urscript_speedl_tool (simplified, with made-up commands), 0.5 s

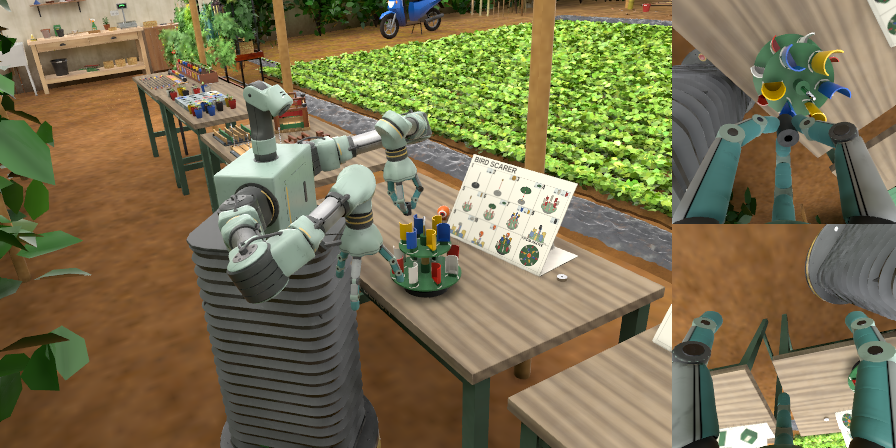R 6 665 1103, 1 100 0, 30 0 96, 142, tips 0 -82 147, 71 41 147, -71 41 147. L 144 665 1516, 12 99 -1, 96 -12 27, 17, tips 0 19 147, 12 -7 146, -14 -9 146. Base. Camera 942, -4 42 91, 100 9 0

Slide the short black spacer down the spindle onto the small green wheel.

right: speedl(in_tool([0.000, 0.001, 0.000, 0.00, 0.00, 0.00]), a=5)
right: rq_move(0)
right: set_thumb([0.000, 0.000, 0.000])
right: set_index([0.000, 0.000, 0.000])
right: set_middle([0.000, 0.000, 0.000])
left: speedl(in_tool([0.003, 0.084, -0.001, -0.01, -0.02, 0.10]), a=5)
left: rq_move(251)
left: set_thumb([0.000, 0.000, 0.000])
left: set_index([0.000, 0.000, 0.000])
left: set_middle([0.000, 0.000, 0.000])
set_base([0.000, 0.000, 0.000])
